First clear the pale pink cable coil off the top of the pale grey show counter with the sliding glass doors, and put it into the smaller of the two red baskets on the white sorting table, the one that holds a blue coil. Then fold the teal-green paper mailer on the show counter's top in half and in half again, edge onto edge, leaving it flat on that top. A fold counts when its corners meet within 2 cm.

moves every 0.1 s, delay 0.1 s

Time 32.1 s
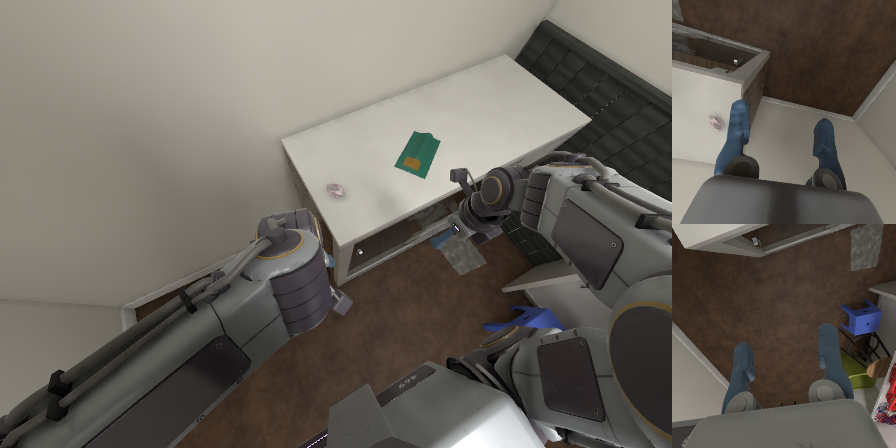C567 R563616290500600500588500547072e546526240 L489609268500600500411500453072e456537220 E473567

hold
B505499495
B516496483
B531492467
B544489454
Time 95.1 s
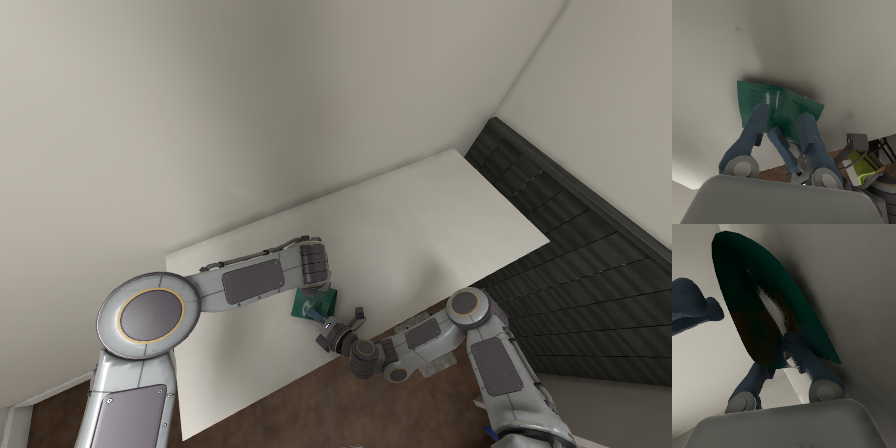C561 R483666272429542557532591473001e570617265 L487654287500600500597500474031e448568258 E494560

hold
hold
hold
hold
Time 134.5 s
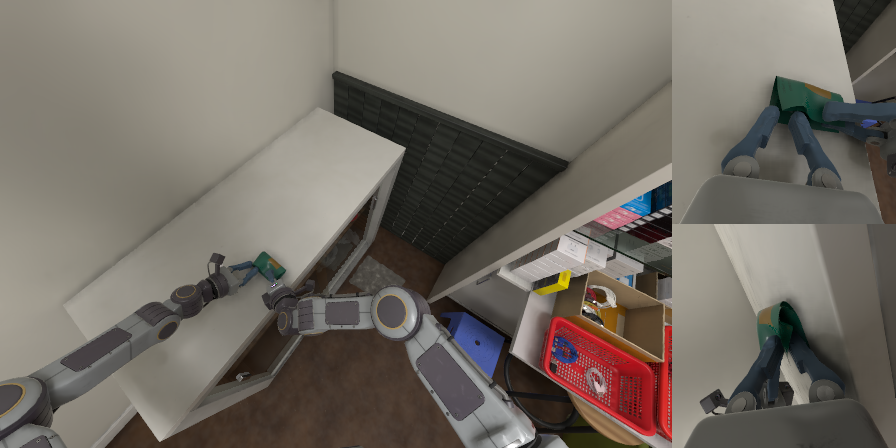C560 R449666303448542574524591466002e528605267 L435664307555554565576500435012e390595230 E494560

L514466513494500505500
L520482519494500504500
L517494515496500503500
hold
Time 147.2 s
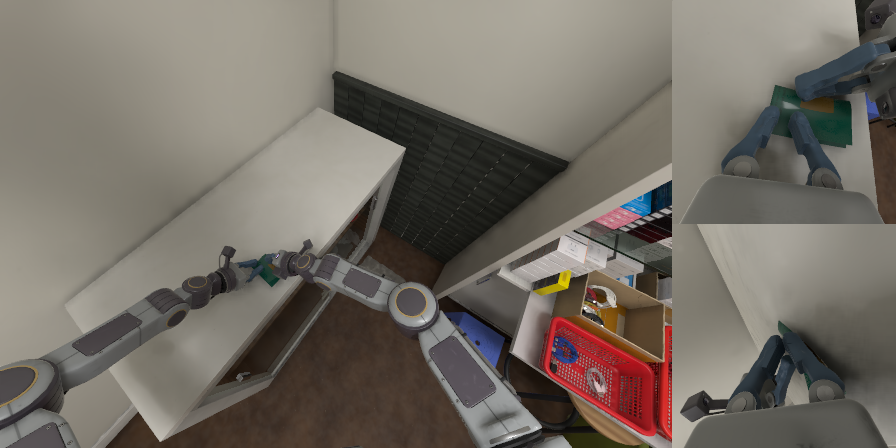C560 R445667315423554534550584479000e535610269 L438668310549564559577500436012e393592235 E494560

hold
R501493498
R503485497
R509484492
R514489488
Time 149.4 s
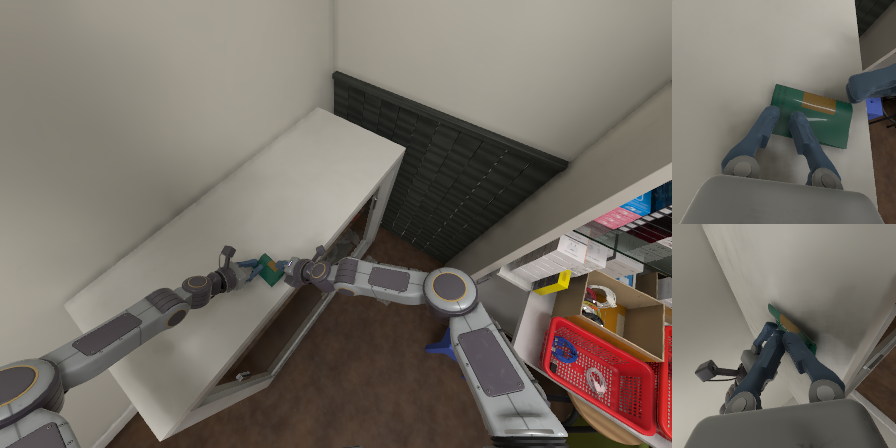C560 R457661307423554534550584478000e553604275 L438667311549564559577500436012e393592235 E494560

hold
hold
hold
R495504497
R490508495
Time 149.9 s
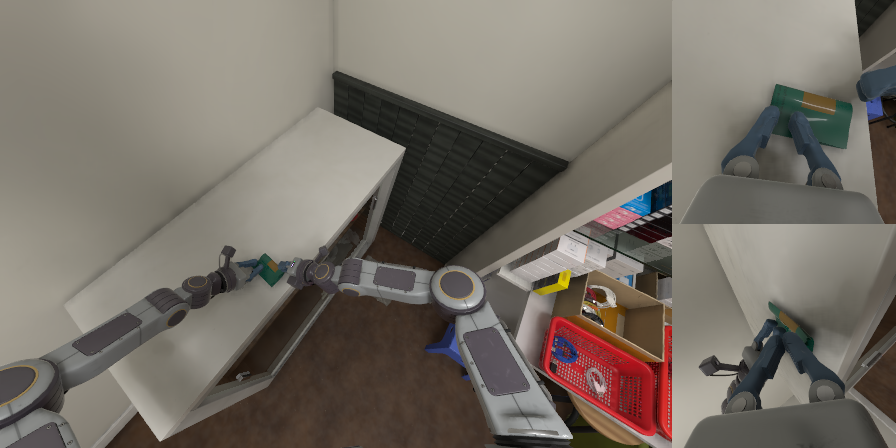C560 R458660307423555533550584478000e554604275 L438667311549564559577500436012e393592235 E494560

R490512495
R495513497
R499514500
R501514500
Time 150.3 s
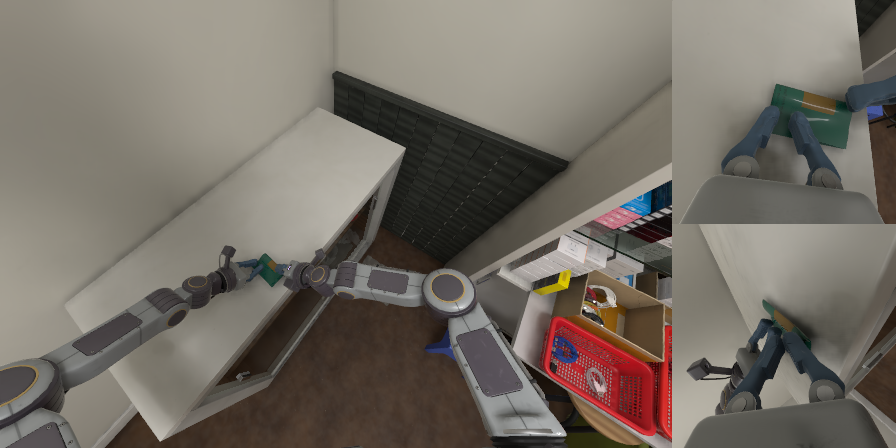C560 R455664306423555533550584478000e551606274 L438667311549564559577500436012e393592235 E494560

hold
R501505500
hold
hold
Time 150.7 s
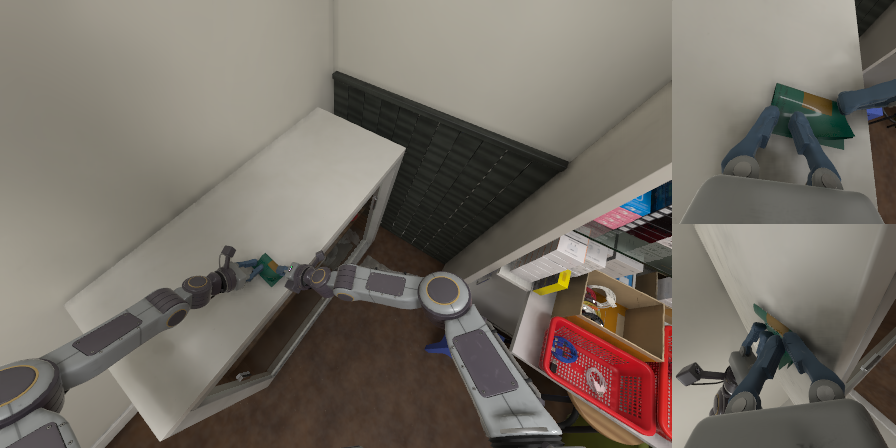C560 R455667306423554533550584478000e550608273 L438667311549564559577500436012e393592235 E494560

L500489499498500502500
L502477497496500504500
L511469490495500505500
L522471483494500505500
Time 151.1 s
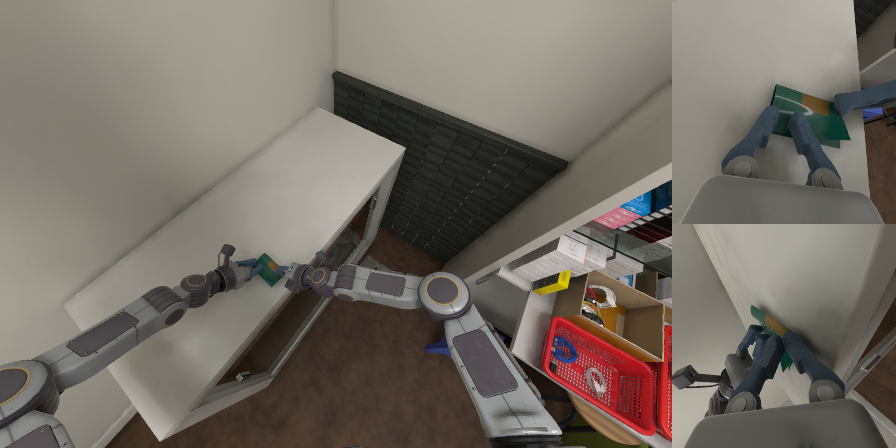C560 R455667306423554533550584478000e550608273 L439663310548567558577500436012e392588234 E494560

L529479479
L529487480497500503500e499493498
L520494486e500498500
hold
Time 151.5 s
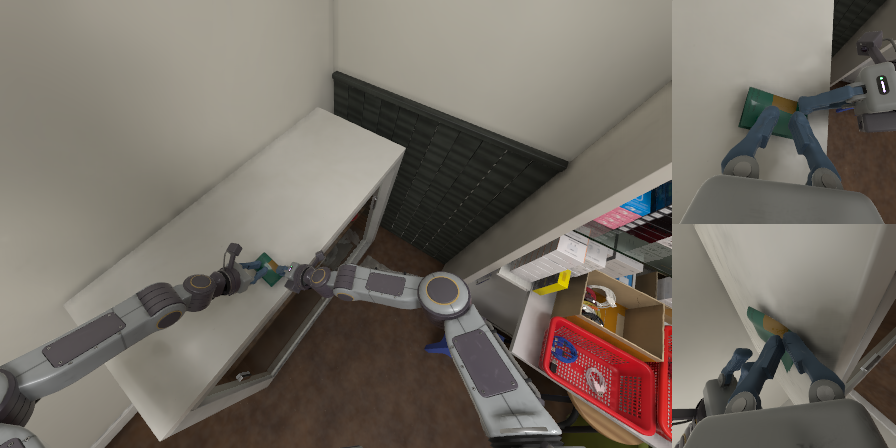C560 R455667306423554533550584478000e550608273 L448656303544571554577500436012e392584233 E494560

hold
hold
hold
L502510499501500499500
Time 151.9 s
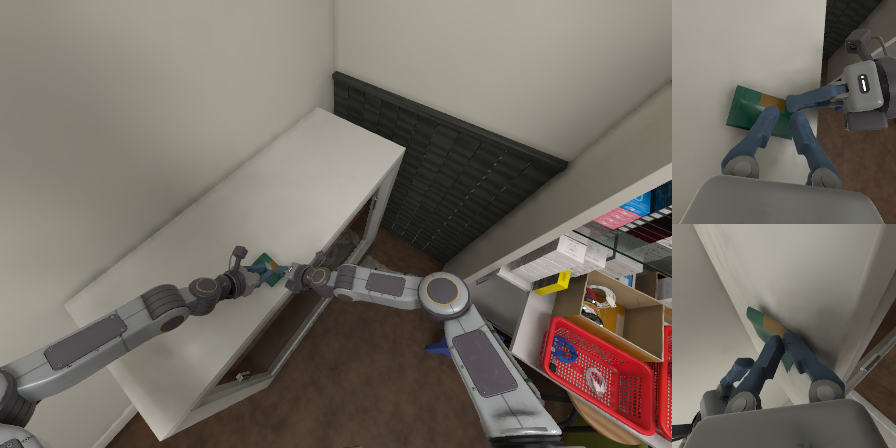C560 R455667306423554533550584478000e550608273 L449656303544572554577500436012e392584233 E494560

L503519497502500498500
L503525496502500497500
L502524495503500497500
L500522496503500497500
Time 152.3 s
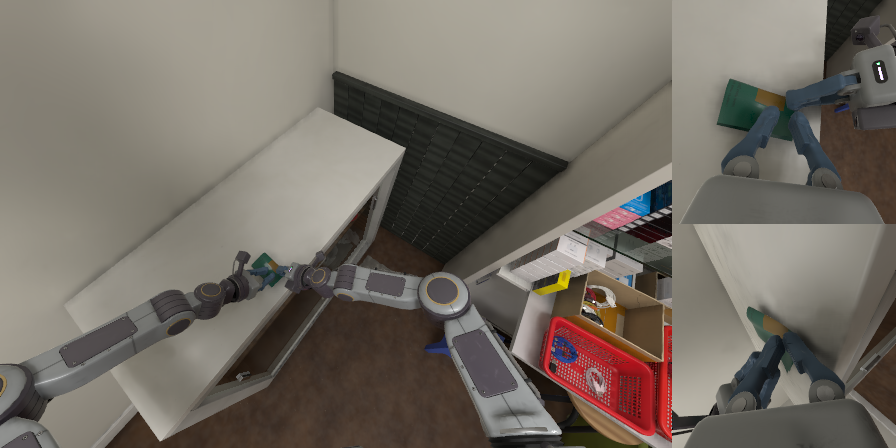C560 R455667306423554533550584478000e550608273 L450662302546570555577500436012e392587234 E494560

L499519496503500498500
L499513497
hold
hold
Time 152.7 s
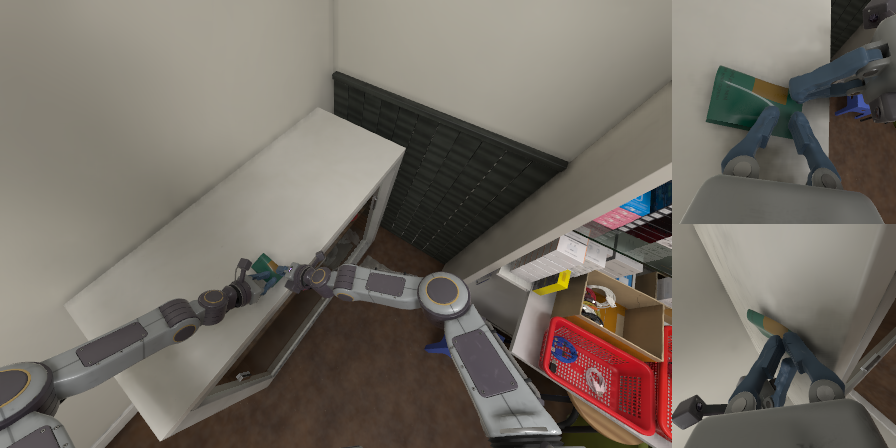C560 R455667306423554533550584478000e550608273 L450668301547567557577500436012e392592234 E494560

hold
hold
R502498502
R503497504
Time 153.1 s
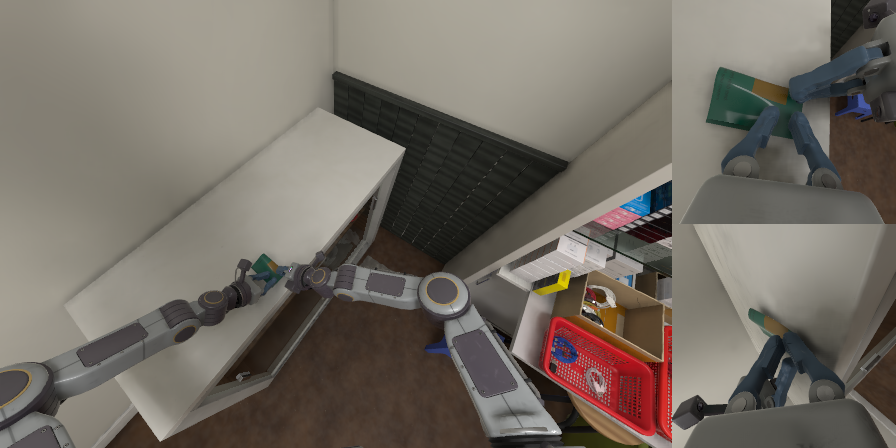C560 R455667306423554533550584478000e550608273 L450668301547566558577500436012e392592234 E494560

R503500504
R502505502
R501506500
hold
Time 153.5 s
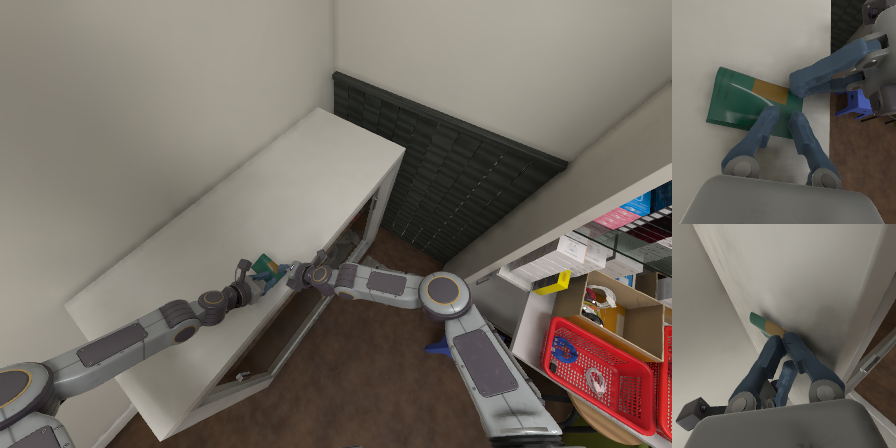C560 R456667307423554533550584479000e550608273 L450668301547566558577500436012e392592234 E494560

hold
R501502499
R499493501
R497484503
R490482509
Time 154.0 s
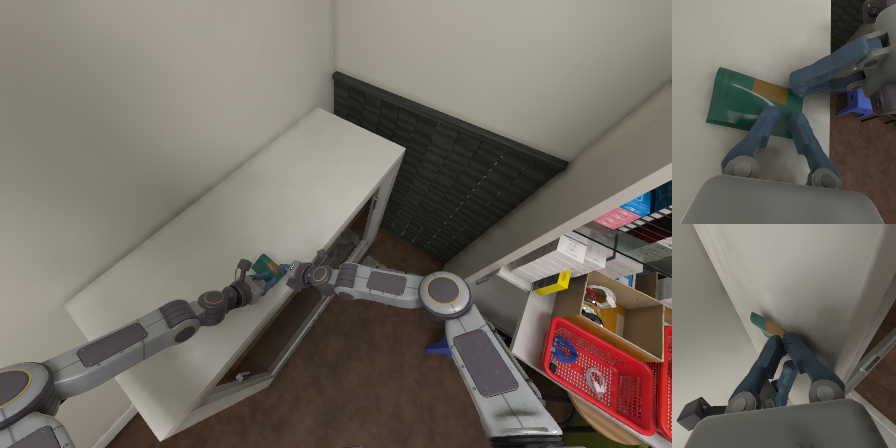C560 R456666307423555533550584478000e550608273 L450668301547566558577500436012e392592234 E494560

R484487514
R486494511
hold
hold
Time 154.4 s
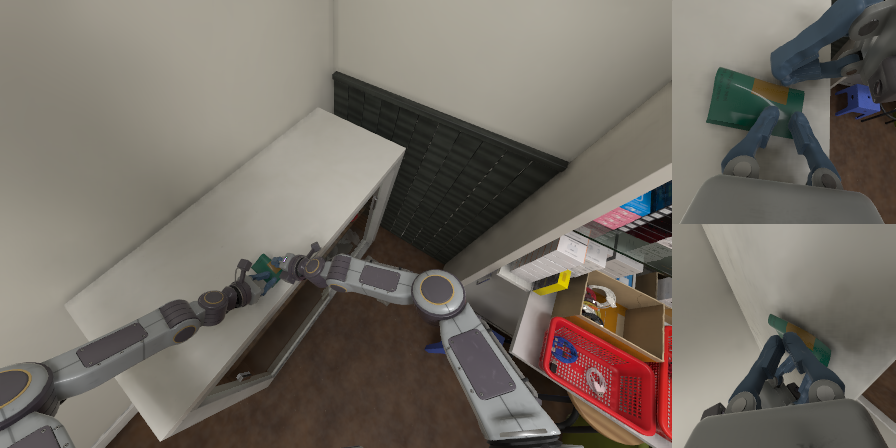C560 R452662311423555533550584478000e545605273 L450668301547566558577500436012e392592234 E494560

hold
hold
R499507499
R498514499
R499518499
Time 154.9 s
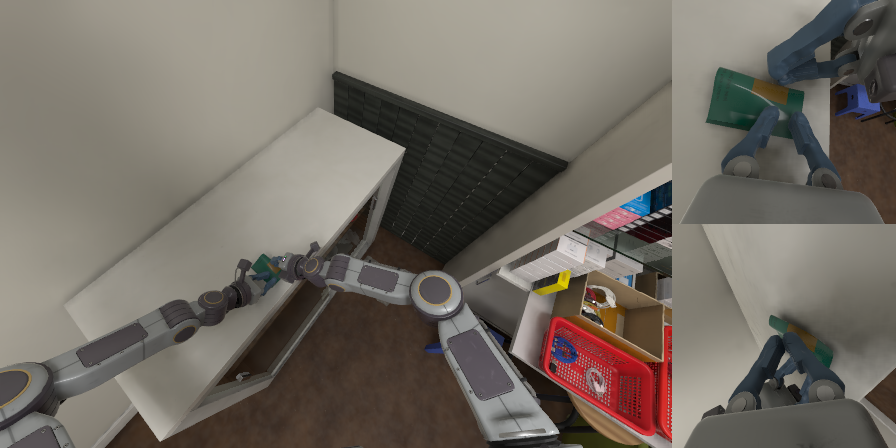C560 R451663312423555533550584478000e545606273 L450668301547566558577500436012e392592234 E494560

R500516500
R502511501
L500500499
R501504500 L499491499
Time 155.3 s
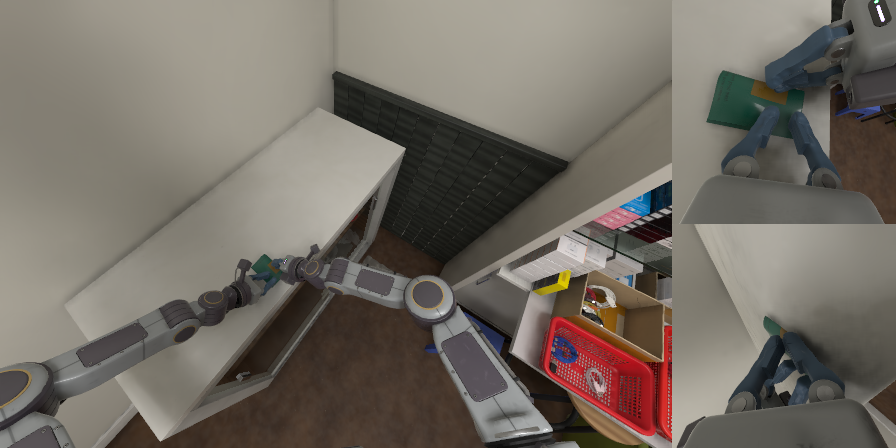C560 R451667312423554533550584478000e543609272 L450668301547567558577500436012e392592234 E494560

L496482501
L485480511501500499500
L474485522502500498500
L471496526
